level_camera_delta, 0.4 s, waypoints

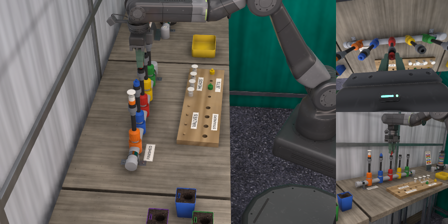R -102 831 1312, 0 100 0, 10 0 99, 18. Base. Camera 1063, -1 62 78, 100 1 0

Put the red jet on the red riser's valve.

R500513500500500500494 B500500500
